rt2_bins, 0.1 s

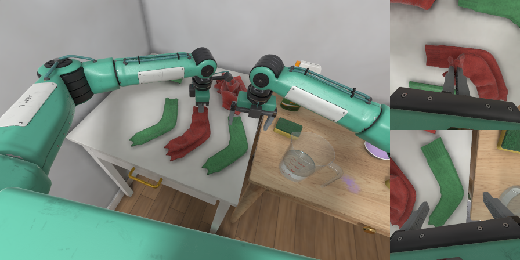R 572 -81 875, 0 0 -100, 0 -100 0, 110. L 643 101 843, 5 2 -100, -98 -21 -6, 4. Base. Head 12 52. Camera 130 16 1370, 60 13 -79, 21 -98 0

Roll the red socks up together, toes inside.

0 128 128 128 128 128 128 0 135 129 120 128 131 129 244 128 128 128 128 128
